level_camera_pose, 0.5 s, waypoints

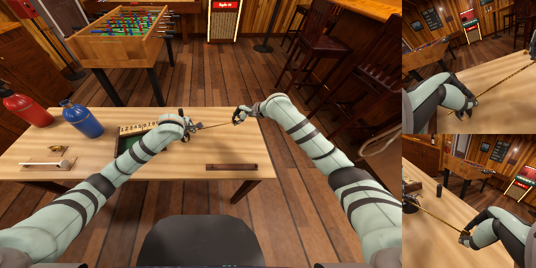R 156 464 422, -40 91 -11, -25 0 97, 5, tips 12 27 105, 13 50 106, 6 37 55. L -31 469 373, 41 91 10, 24 -1 -97, 0, tips 13 -33 105, 14 -43 105, 5 -37 55. Base. Head 0 46. Camera 581, 0 80 60, 100 0 0
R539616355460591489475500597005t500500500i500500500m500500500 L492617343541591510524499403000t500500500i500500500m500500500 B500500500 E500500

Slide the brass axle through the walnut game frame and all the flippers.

R537616358460591489474500597000t500508498i501492498 L490617346540591511526500403000t501493498i501506498
